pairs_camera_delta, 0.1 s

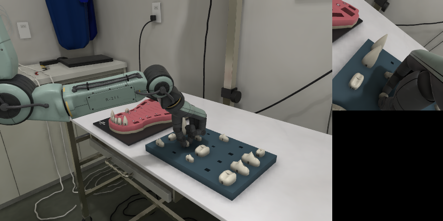R 68 100 827, 3 93 38, 77 -26 58, 0, tips 20 43 148, 21 70 150, 8 52 87, -13 48 77. Camera 1209, -3 -93 -38

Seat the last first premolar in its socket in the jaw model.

position x=+0 y=-5 z=-2 thumb thumb_x=+0 thumb_y=+6 thumb_z=-2 index index_x=+1 index_y=-6 index_z=-2 middle middle_x=+0 middle_y=+0 middle_z=-4 ring ring_x=+0 ring_y=+0 ring_z=-4
